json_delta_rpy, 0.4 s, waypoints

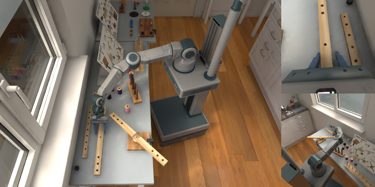R 759 277 777, 15 52 -84, 96 -29 0, 49. Base. Camera 701 989 2065, -18 -58 -79, -96 29 0

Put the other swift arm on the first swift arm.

{"arm": {"position": {"x": 0.8, "y": -0.1, "z": 0.1}, "rotation": {"roll": 0.0, "pitch": -0.1, "yaw": 0.0}, "grip": 0.00}}
